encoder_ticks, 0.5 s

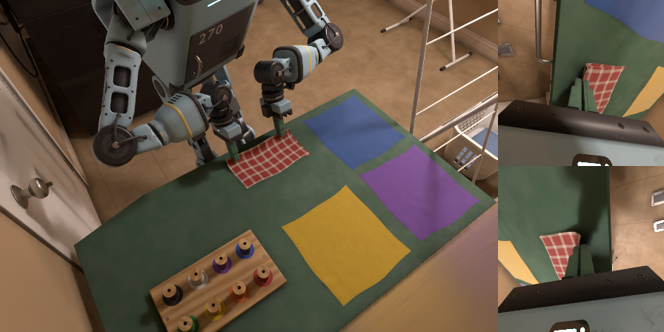R joints 68 49 -88 138 25 -95 9, 339 -192 824, 41 -8 -91, -89 18 -42, 2. L joints 67 16 -83 116 25 -96 -13, 378 -13 822, 41 -10 -91, 89 -19 42, 2. Torso joints 455. Base. Camera 807 -610 1645, -40 42 -81, 72 70 0
2817,2603,1052,3623,2327,968,2145,2,2812,2227,1100,3367,2329,955,1903,2,455,0,0,2048

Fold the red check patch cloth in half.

2817,2602,1052,3623,2327,968,2145,15,2812,2227,1101,3367,2329,955,1903,12,455,0,0,2048
